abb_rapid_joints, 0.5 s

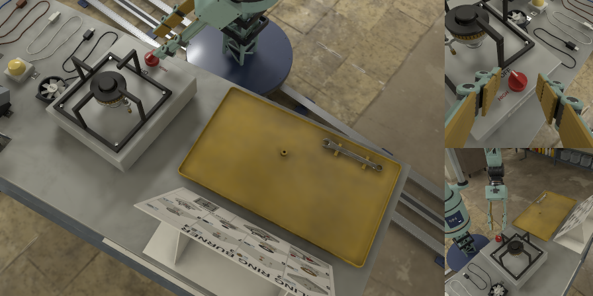R joints -40 37 143 86 -44 1, 552 136 953, 48 -49 -72, -72 -69 -1, 60. Torso joints 149. Camera 1026 701 1833, -34 -26 -90, -64 77 2
MoveAbsJ [-40.1,37.0,143.2,85.6,-43.6,1.0], vmax, fine, tool0;
g_MoveTo 60.3;
Set_torso [148.6];

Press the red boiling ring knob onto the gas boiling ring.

MoveAbsJ [-43.6,30.4,142.4,97.4,-44.1,-10.0], vmax, fine, tool0;
g_MoveTo 89.6;
